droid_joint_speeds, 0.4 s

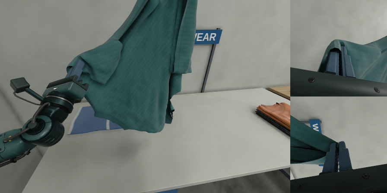R joints 144 22 -86 53 75 -71 112, 566 -178 1707, 98 4 -17, 16 18 97, 4. L joints 66 51 -70 126 -39 -57 -60, 536 139 1340, 85 -22 47, -40 -86 33, 3. Torso joints 500. Base. Head -8 30. Camera 119 -13 1453, 86 -12 -50, -14 -99 0

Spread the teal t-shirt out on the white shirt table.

[-0.07, 0.14, -0.02, 0.11, 0.04, -0.01, 0.02, 0.96, 0.54, 0.11, -0.03, 0.01, 1.07, -0.18, -0.87, 0.95, -0.001, 0.000, 0.000, 0.000, 0.00, 0.00]
